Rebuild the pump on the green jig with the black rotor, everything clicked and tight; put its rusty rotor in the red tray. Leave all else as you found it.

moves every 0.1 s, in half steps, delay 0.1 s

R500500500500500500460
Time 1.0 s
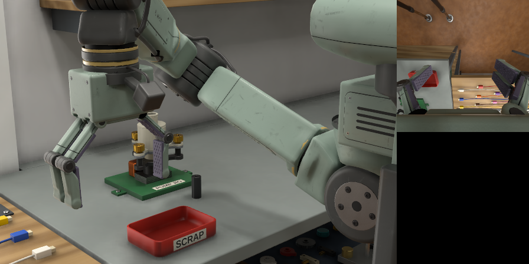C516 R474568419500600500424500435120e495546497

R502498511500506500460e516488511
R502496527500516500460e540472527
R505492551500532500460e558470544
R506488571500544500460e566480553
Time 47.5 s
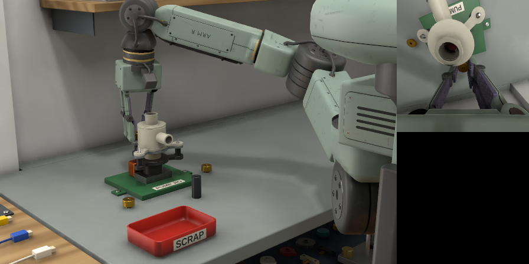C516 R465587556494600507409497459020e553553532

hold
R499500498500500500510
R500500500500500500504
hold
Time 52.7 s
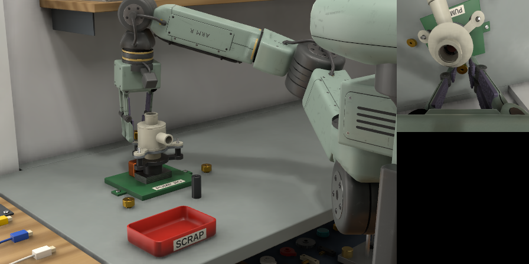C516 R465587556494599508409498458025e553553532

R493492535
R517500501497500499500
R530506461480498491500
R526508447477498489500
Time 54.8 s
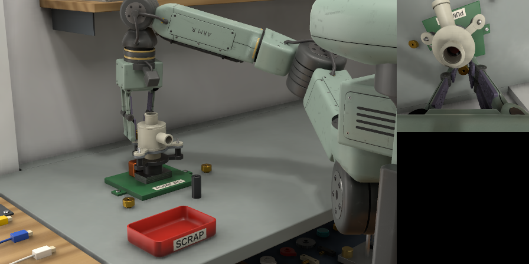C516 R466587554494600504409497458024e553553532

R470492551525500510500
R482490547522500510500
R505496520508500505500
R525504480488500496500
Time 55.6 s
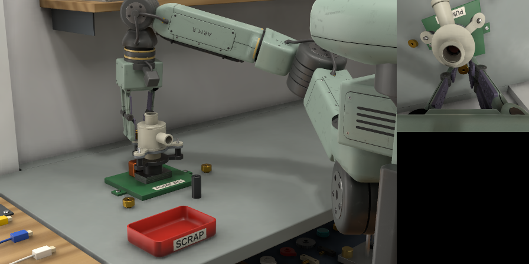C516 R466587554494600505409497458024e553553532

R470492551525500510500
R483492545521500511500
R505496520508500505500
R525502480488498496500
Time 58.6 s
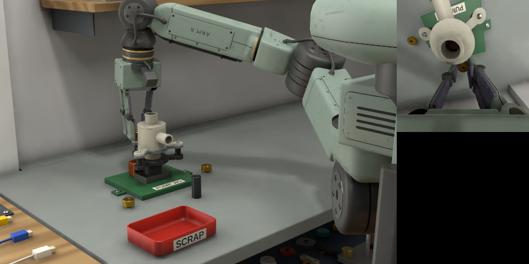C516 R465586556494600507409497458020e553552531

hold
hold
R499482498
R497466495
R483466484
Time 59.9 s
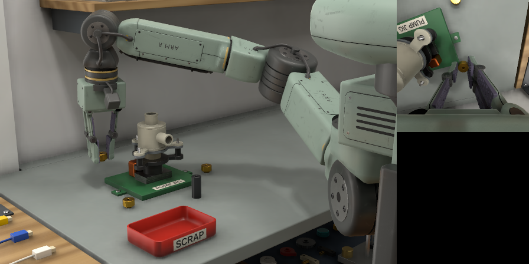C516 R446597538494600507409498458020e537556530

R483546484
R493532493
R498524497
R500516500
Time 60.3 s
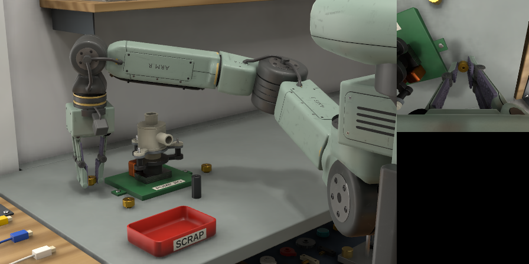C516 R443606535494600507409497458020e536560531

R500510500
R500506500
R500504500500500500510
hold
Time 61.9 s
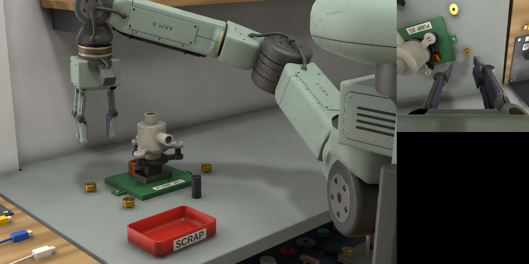C516 R448579537495600506412498453049e536548527

R547410516498488497500
R548426517497486495500
R556452519497486495500
R566474523497484495500
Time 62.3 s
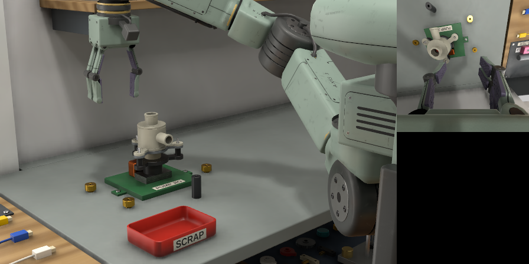C516 R458561540496600503416499445071e540540524

R572494526497482495500
R572512526496480493500
R551548518497486495500
R521578508
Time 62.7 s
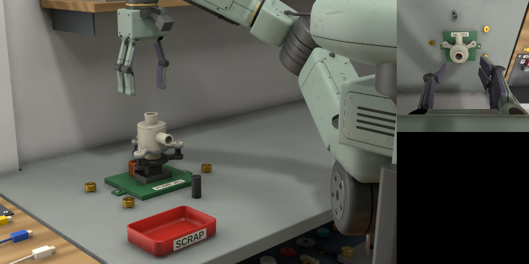C516 R473563545500600500424500435071e552542527

R504586502
R500576500
R500556500
R500538500
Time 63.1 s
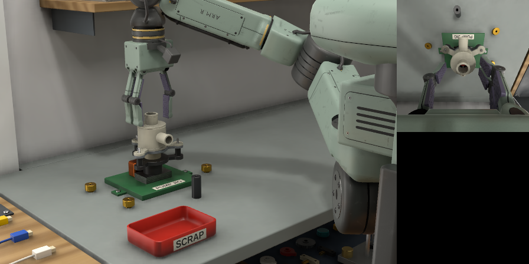C516 R474577546500600500425500434071e556549530

R500524500
R500514500
R500508500
R500506500
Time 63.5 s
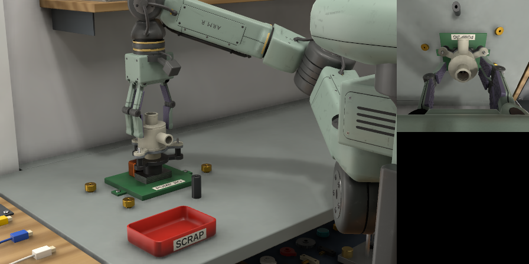C516 R474582546500600500424500435071e557552532

Re503496498
hold
hold
R500500500500500500478
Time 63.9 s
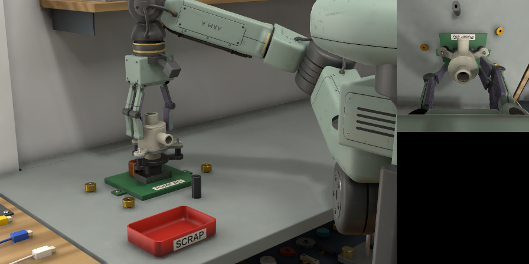C516 R474583546500600500424500435071e558551531

hold
hold
hold
hold
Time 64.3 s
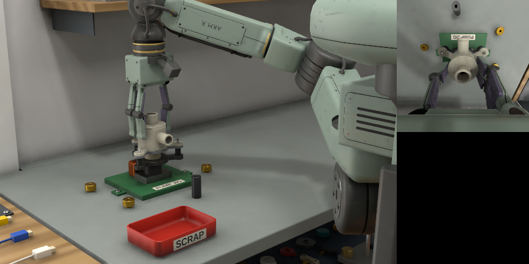C516 R474583546500600500424500435057e558551531

hold
hold
R500500500500500500490
hold
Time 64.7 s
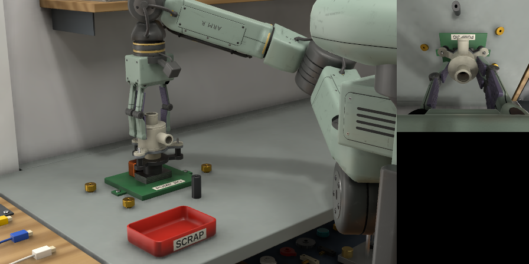C516 R474583546500600500424500435056e558551531

hold
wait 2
R500480500
R500458500
R499438498
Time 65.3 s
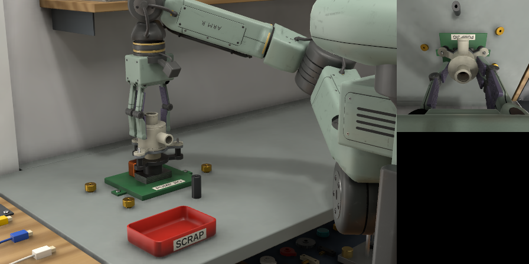C516 R474582546500600500424500435056e558551531

R502432499
R511436498
R526450496
R556482491
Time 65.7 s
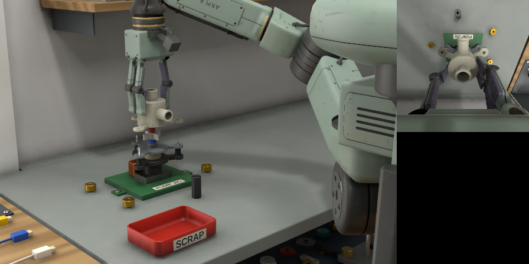C516 R474569545500600500424500435056e555545529

R585512485
R601536485e613510496
R604544483497500499500e620504485
R603552484e615514481
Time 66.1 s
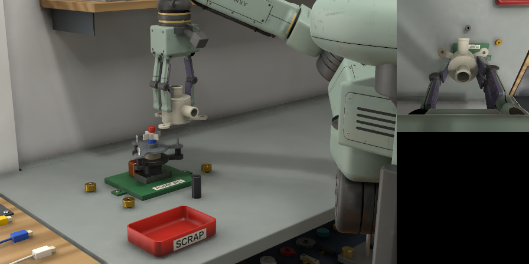C516 R489569543500600501424500435056e571545528

R600558483
R595562483e604524471
R592564485e602514460
R592570485e599524458
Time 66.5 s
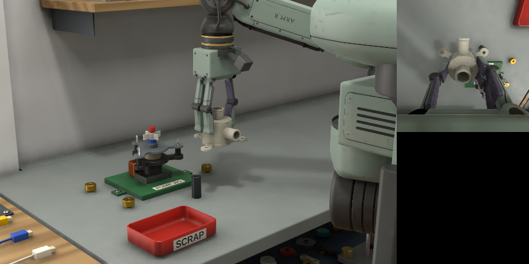C516 R509580540499600500424500434056e593549524

R580568486
R559564489
R538554493
R520542497
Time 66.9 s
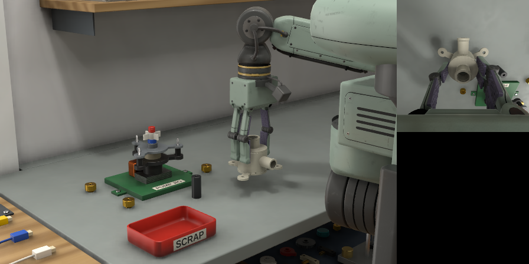C516 R526596537500600500424500434056e613558516

R506530499
R500518500
R498514501
R500508500
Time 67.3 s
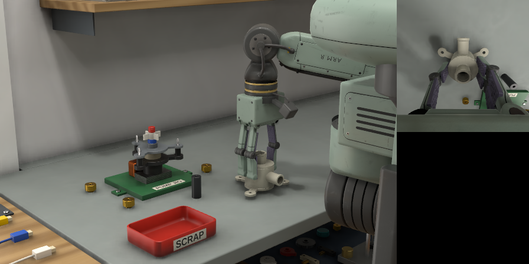C516 R528601536500600500424500434056e614560515

R500506500500500500515
hold
hold
hold
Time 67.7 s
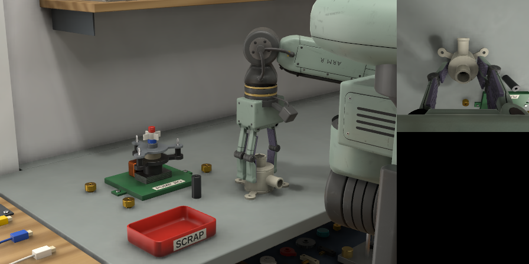C516 R528603536500600500424500435063e614561516

hold
hold
R500476500
R500452500
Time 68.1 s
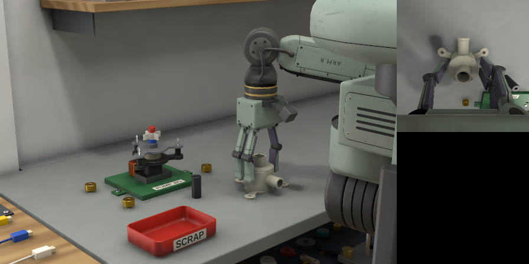C516 R528602536500600500424500435071e614561516

R500424500
R496410500
R470414504e462448507
R440432509500500500460e437446520
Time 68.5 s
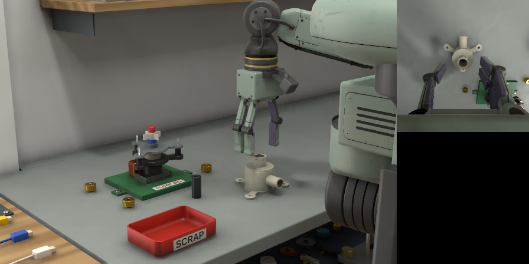C516 R528587537500600500424500435071e612554515

R411452515500500500460
R396466517500500500460
R389472519500500500460
R387474518500500500467
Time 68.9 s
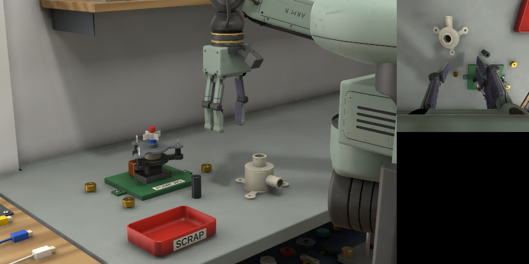C516 R509577540500600499424500435053e596545521

R387474518
R385476519
R388482520
R401496519
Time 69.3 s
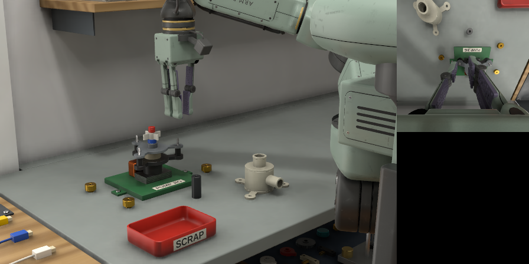C516 R486571543501600499424500435024e572540526

R432518511
R465538508
R489542505e501512506
R497534502
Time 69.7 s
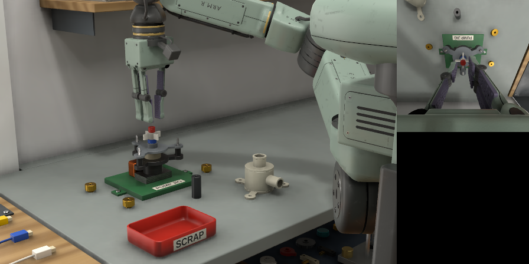C516 R474576546500600499424500435024e558542527

R500522500
R500516500
R501510502
R500506500
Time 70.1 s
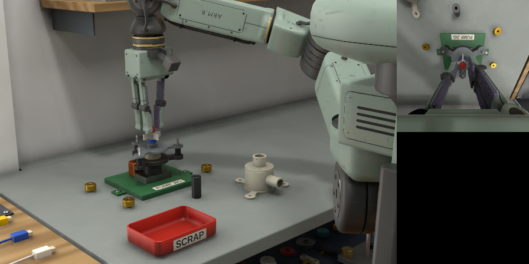C516 R474580546500600500424500435024e559543528

hold
R500500500500500500476
R500500500
hold
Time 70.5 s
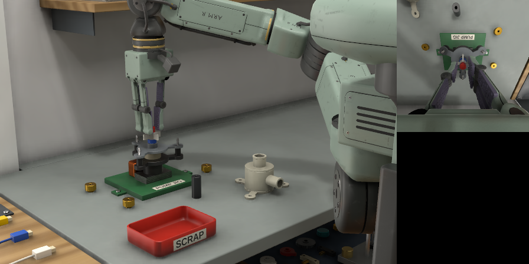C516 R474580546500600500424500435018e559543528

hold
hold
hold
hold
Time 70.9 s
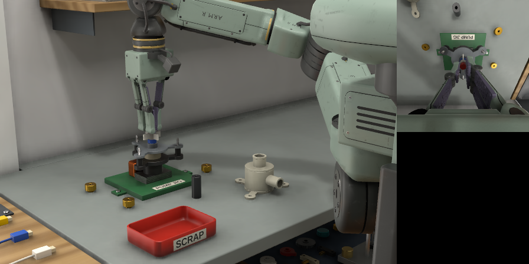C516 R474580546500600500424500435012e559543528

hold
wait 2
R500494500
R500488500
R500482500
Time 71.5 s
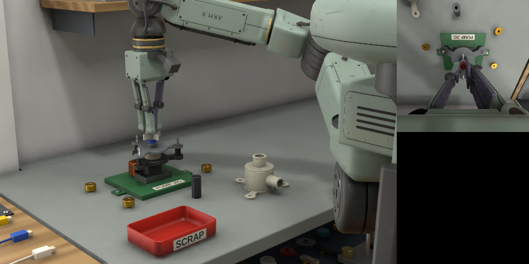C516 R474580546500600500424500435011e559543528

R502474499
R504464500
R514468503
R540486508
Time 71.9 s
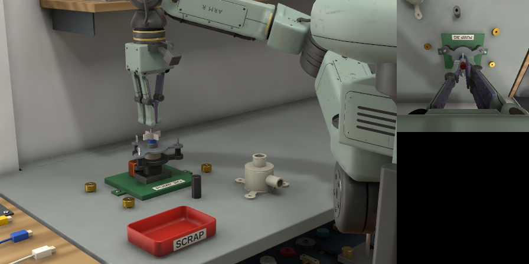C516 R474575546500600500424500435011e559541527

R571510513
R591536519
R594550519
R580556516
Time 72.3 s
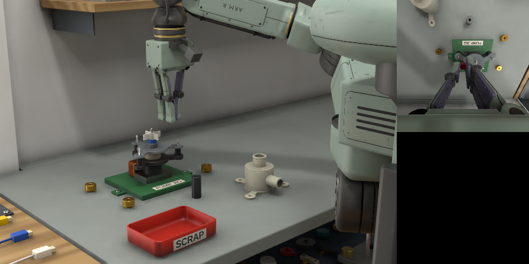C516 R489578549499600500424500435011e575544527

R567562513
R556576510
R554588511e561540495
R543586509
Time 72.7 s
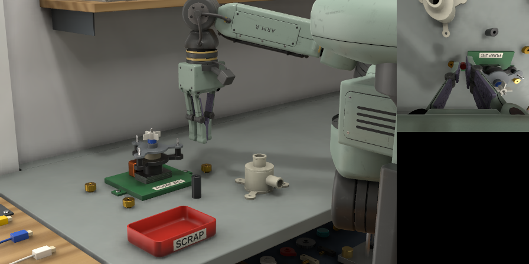C516 R501590551500600500424500435011e586550527

R529568505
R513550502
R506536501
R503520501
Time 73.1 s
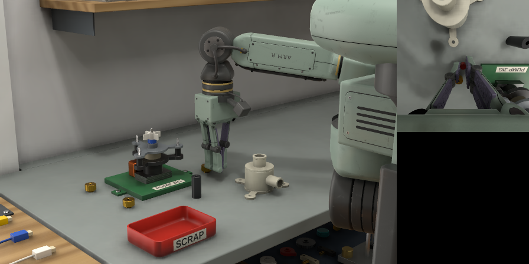C516 R508605552500600499424500435011e593557527

R502514499
R500508500
R498506501500500500512
hold
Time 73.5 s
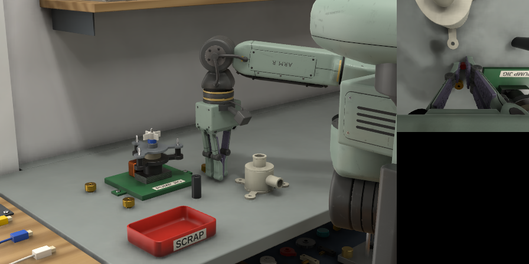C516 R508608552500600500424500435011e594559527

hold
hold
hold
hold
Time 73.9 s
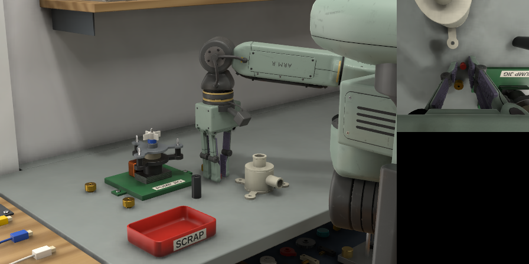C516 R508609552500600500424500435024e594559527

R500478500
R497454499
R486424497500508500500
R472408493500518500514
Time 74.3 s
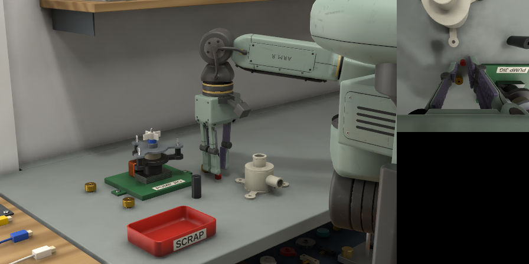C516 R507600552500600500423500436024e592555526

R460404492502526499500
R453412492502532499500
R444432490500536500500
R433446487500542500500
